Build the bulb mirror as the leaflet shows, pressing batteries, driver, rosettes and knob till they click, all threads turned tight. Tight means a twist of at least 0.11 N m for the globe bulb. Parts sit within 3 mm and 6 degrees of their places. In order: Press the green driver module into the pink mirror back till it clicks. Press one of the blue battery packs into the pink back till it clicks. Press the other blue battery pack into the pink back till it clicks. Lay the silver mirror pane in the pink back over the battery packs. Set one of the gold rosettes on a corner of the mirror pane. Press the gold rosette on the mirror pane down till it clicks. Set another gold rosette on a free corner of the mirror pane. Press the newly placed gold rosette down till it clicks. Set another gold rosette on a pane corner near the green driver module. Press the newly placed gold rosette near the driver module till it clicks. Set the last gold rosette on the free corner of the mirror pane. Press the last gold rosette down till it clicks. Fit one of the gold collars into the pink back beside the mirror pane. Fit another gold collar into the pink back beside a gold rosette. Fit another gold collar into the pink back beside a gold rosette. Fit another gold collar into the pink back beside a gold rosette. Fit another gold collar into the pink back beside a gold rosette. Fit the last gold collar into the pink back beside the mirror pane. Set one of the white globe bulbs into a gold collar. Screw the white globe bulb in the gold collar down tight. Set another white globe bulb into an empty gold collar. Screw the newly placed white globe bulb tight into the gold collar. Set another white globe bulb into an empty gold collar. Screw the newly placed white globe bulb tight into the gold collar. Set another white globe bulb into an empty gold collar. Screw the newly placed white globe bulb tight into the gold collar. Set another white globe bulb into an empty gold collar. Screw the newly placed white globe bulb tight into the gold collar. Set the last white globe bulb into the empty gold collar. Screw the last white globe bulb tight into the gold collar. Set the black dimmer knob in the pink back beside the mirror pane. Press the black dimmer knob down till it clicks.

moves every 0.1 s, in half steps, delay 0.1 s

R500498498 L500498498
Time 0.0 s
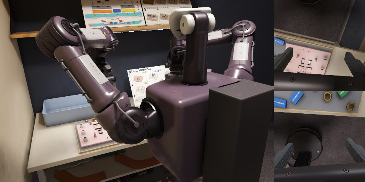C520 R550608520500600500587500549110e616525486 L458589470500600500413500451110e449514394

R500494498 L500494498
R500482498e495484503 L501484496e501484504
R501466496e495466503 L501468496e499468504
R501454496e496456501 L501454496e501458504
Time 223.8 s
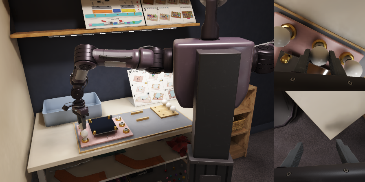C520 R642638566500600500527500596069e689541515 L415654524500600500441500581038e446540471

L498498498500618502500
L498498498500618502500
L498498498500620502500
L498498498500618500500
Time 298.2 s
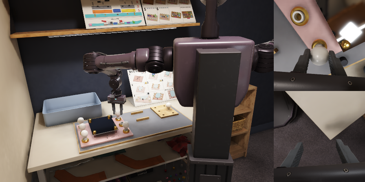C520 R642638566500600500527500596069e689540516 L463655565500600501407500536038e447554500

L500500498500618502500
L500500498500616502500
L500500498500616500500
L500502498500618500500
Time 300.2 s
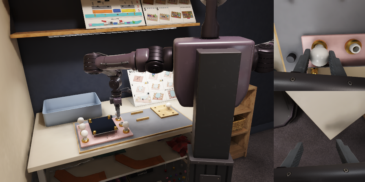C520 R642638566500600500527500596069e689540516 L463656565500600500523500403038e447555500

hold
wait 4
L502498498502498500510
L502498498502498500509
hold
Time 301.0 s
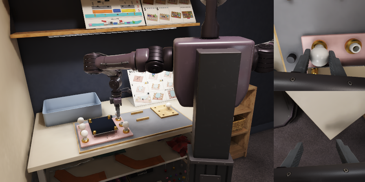C520 R642638566500600500527500596069e689540516 L463656565500600500523500403038e447555500

hold
L500498498500500500500
hold
L502488498
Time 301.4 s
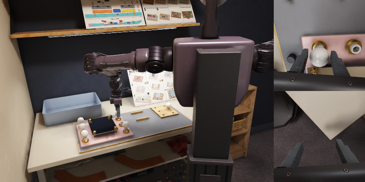C520 R642638566500600500527500596069e689540516 L463656565500600500523500403047e447555500

L503470497
L503440497
L504408499500498500500
L520416504500486500500
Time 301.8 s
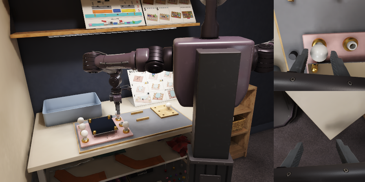C520 R642638566500600500527500596069e689540516 L463649565500600500523500403047e446552499

L538456512500470500500
L553488520500460500500
L556498523500456500500
L565502522500452500500e516524550
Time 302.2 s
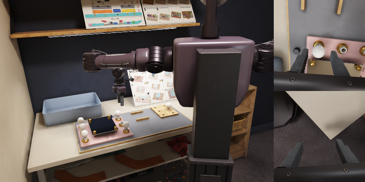C520 R642638566500600500527500596069e689540516 L471638568500600500542501409047e447553501

L573504524500446500500e520514558
L576504529500440500500e525506565
L589510532500430500500e533510573
L604512539502420500500e545514584
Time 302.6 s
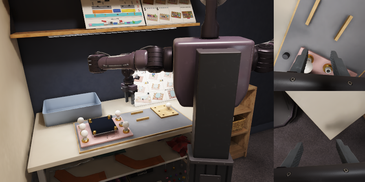C520 R642638566500600500527500596069e689541516 L486639574500600500574500433047e451557512

L612516541500414500500e557514588
L612514541500414498500e566502590
L612514541500414500500e572486585
L610512540502412500500e584478586
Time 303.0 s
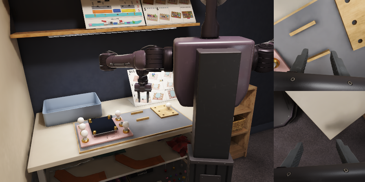C520 R642638566500600500527500596069e689540516 L509643584500600500599500490047e462558530

L610512540502412500500e593476580
L610512540500412498500e603474574
L606512539500416498500e607478564
L598512538502422500500e602498547
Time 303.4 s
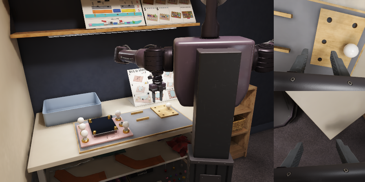C520 R642638566500600500527500596069e689540516 L534646594500600500584500554047e482553548

L576510527502440500500e583508532
L550504515500460498500e559498521
L521500507500480498500
L504500501
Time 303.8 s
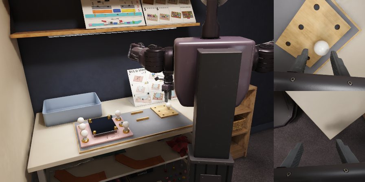C520 R643638566500600500527500596069e689540515 L551648601500600500552500586047e499552555

L498500498500498500500
hold
hold
hold
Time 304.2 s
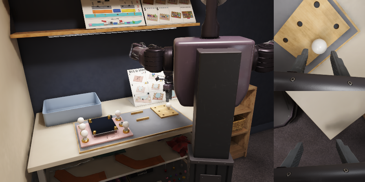C520 R642638566500600500527500596069e689540515 L552648601500600500548500587047e500552556

hold
L497498497
L495498497
hold
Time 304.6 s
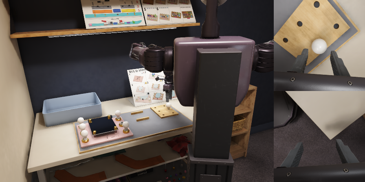C520 R643638566500600500527500596069e689540515 L552648601500600500549500587047e500552556

hold
hold
L498520498
L498542498
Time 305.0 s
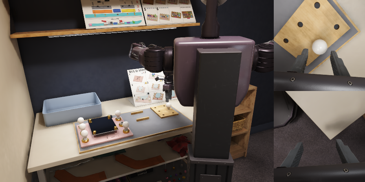C520 R643638566500600500527500596069e689540515 L551649601500600500549500587047e500552555

L498550498
L500542500
L498528498
L499512496502500500497
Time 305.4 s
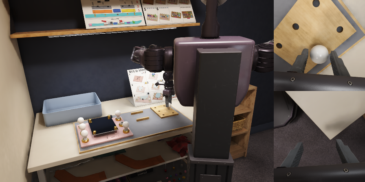C520 R643638566500600500527500596069e689540515 L551659601500600499549501587047e502557556

L498502498502500500496
L498498498
hold
hold
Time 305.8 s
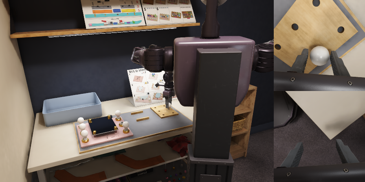C520 R643638566500600500527500596069e689540515 L551660601500600500549500587043e502558556

L498498498500500500497
hold
L498498498500500500497
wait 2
L498494498
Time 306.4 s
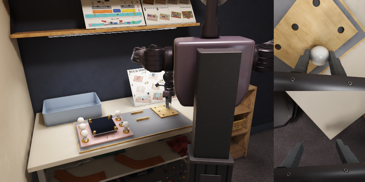C520 R643638566500600500527500596069e689540515 L551660601500600500549500587038e502558556

L498478498
L495460495500496500500
L477444483500478500500
L452438467500454498500e438466484
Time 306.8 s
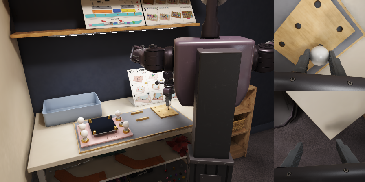C520 R643639566500600500527500596069e689540515 L551654600499600500546500589038e501556555

L427460449500430498500e418470472
L411486438500414500500e411490458
L406498434498406500500e409506447
L406498434498404500500e413510440
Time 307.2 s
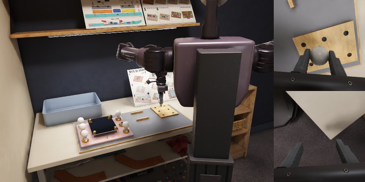C520 R642638565500600500527500596069e689541515 L534647589500600501491499600038e482550548

L408498435500406500500e418506433
L408498435500406500500
L408496435500406500500
L406498434498406500500
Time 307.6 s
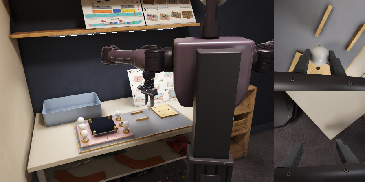C520 R642638566500600500527500596069e689540515 L513646575500600501427500568038e463552532

L408498435498406500500
L408498435500406500500
L408498435500404500500
L409496437500406500500
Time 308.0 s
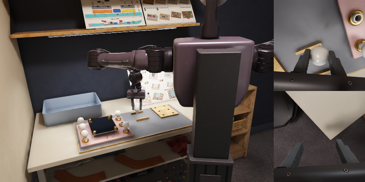C520 R642638566500600500527500596069e689540515 L492646560500600500400500502038e449552510

L411496438500410500500
L419498441500418500500
L442498457500438500500
L465498474500462500500
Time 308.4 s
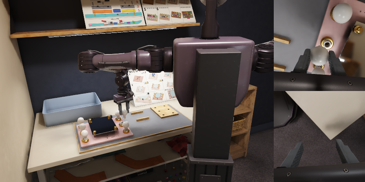C520 R642638566500600500527500596069e689540516 L474646547500600500420500441038e445550487

L484498488500482502500
hold
hold
hold
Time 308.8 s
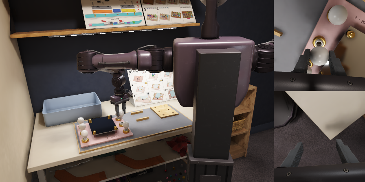C520 R642638566500600500527500596069e689541516 L470646545500600500427500431038e444549482

hold
hold
hold
L502498498
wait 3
L502512498
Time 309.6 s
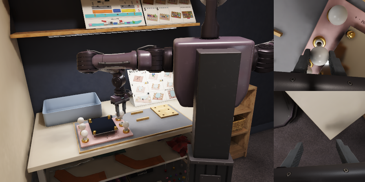C520 R642638566500600500527500596069e689541516 L471646545499600500427500431038e444549482

L503526497
L503526497
L502520498
L502516498
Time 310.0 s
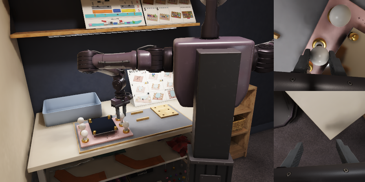C520 R642638566500600500527500596069e689541516 L471651546499600500427500431038e444549484

L501512496500508500500
L500506498500548500500
L502502498500594500500
L501502496500614500500e497502503
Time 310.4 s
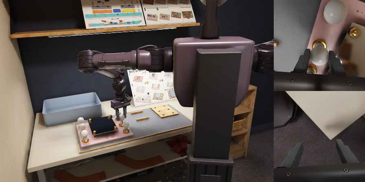C520 R642638566500600500527500596069e689540516 L471653545500600500412500452038e445549485

L501502496500618500500
L500502498500618500500
L500502498500618500500
L500502498500618502500
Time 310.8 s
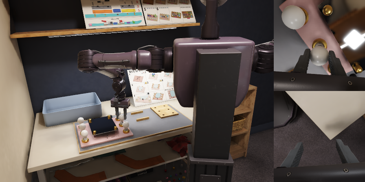C520 R642638566500600500527500596069e689541516 L471653545500600501407500538038e445549485

Re500500502 L500502498500618502500e501506506
L500502498500618500500
L500502498500618500500
L500502498500620500500
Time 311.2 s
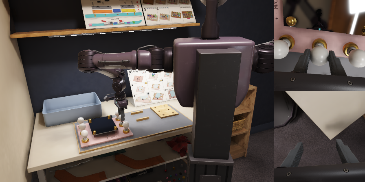C520 R642638566500600500527500596069e689541516 L471653545500600500472500596038e445549485

L500502498500618500500
L500502498500618502500
L500502498500620502500
Re500500502 L500502498500620500500e500506502
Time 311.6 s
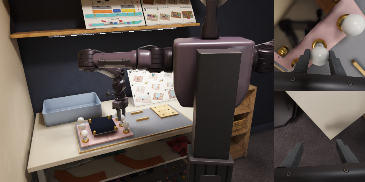C520 R642638566500600500527500596069e689541516 L471653545500600500557500582038e445548486

L500502498500618500500
L500502498500618500500
L500502498500618500497
L502500498500618500496
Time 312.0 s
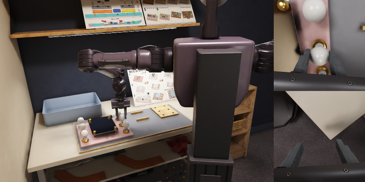C520 R642638566500600500527500596069e689541516 L471653545500600500600500506038e445549486

L502502498500618500508
L502502498500618500500
L502500498500618500500
L502500498500618500500e499504504
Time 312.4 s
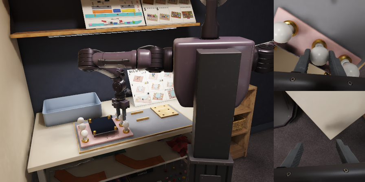C520 R642638566500600500527500596069e689541516 L471653545500600500567500426037e445548486

L502498498500610500500
L502498498500568500500
L502498498500524500500
hold
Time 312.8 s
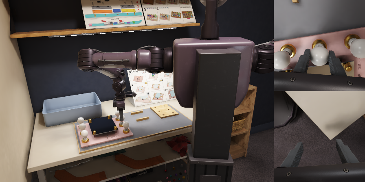C520 R642638566500600500527500596069e689541516 L471654545500600500510500400038e445548486

hold
hold
hold
L502498498500500500510
L502498498500500500508
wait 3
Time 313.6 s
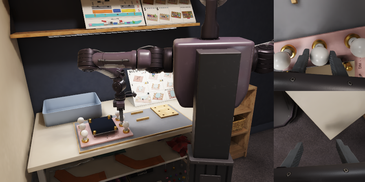C520 R642638566500600500527500596069e689541515 L471654546500600500509500400048e445548486

hold
L498498498500472500500
L498498498500426500500
L501498496500394500500
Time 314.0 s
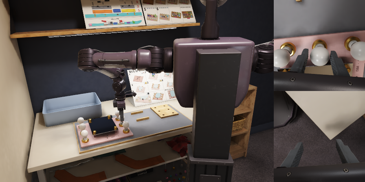C520 R642638566500600500527500596069e689541515 L471653546500600500526500403046e445548486

L503498497500384500500
Re497500505 L502498498500382500500e500508500
L500498498500382500500
L500498500502384500500
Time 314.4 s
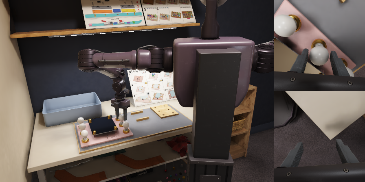C520 R642638566500600500527500596069e689541516 L471653546500600500591500458046e445548486

L501500496500384500500
L502498498500384500500
L502498498500382500500
L502498498500382500500
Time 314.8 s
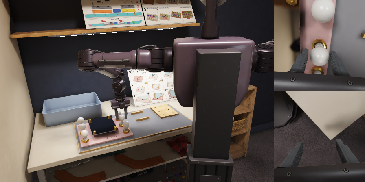C520 R642638566500600500527500596069e689541516 L471653546500600500589500545046e445548486

L501498496500384500500e498506502
L501498496500384500500
L502498498500382500500
L502498498500384500500
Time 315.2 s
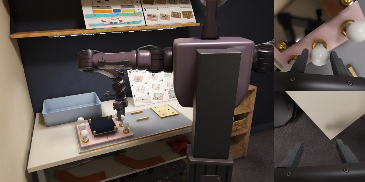C520 R642638566500600500527500596069e689541516 L471653545500600500521500598046e445549486

L500498498500384500500
L500498498500382500500
Re497500505 L502498498500384500500e500508502
L502498498500384500500
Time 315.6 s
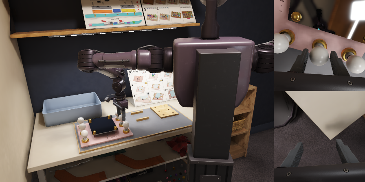C520 R642638566500600500527500596069e689541516 L471653545500600500437500577046e445548486

L500498500500382500500
L501500496500382500500
L502498498500384500500
L500498498500410500497
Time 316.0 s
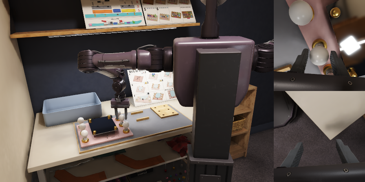C520 R642638566500600500527500596069e689541516 L471653546500600500400500499046e445549486

L500498498500458500496
L502498498500490500500
hold
hold
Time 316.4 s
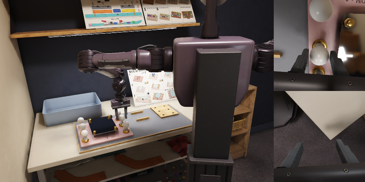C520 R642638566500600500527500596069e689541516 L471653546500600500405500469042e445549486

L500498498500500500497
hold
L500498498502500500497
hold
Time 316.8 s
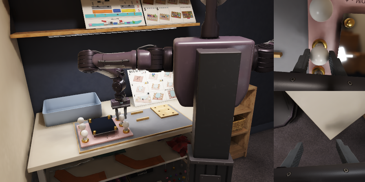C520 R642638566500600500527500596069e689541516 L471653546500600500405500469039e445549486

hold
L500498498500526500500
L500498498500574500500e497504503
L500498498500606500500
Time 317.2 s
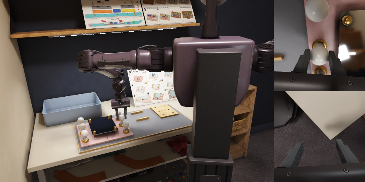C520 R642638566500600500527500596069e689541516 L471653546500600500401500485038e445549486

L500498498500616500500
L500498498500618500500
L500498498500618500500
L500498498500618500500
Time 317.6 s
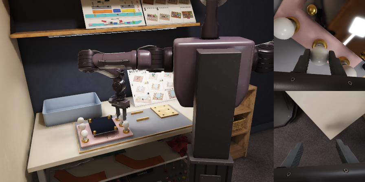C520 R642638566500600500527500596069e689541515 L471654546500600500426500567038e445549486

Re497500505 L500498498500616500500e500506502
L500498498500616500500
L500498498500616500500
L500498498500618500500
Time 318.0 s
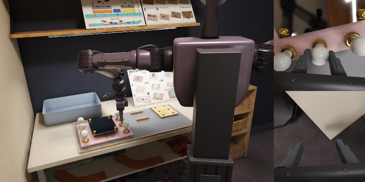C520 R642638566500600500527500596069e689541516 L471654545500600500505500600038e445549486

L500498498502618500500
L500498498502618500500
L500498498500616502500
L500498498500618500500
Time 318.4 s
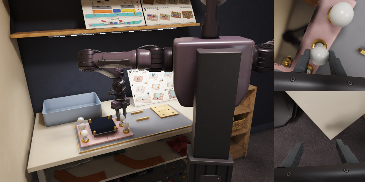C520 R642638566500600500527500596069e689541516 L471654545500600500581500558038e445548486

L500498500500618500500e498504502
L500498500500616500500
L500498500502616500500
L502500498502618500500
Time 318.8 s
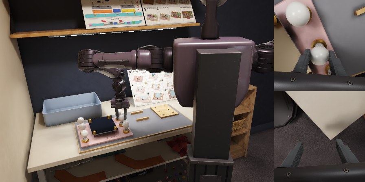C520 R642638566500600500527500596069e689541515 L471654545500600500596500473038e445548486

L502500498500618500500
L502498498500616500500
L502500498500618500500
Re500500502 L502498498500592500508e500506502
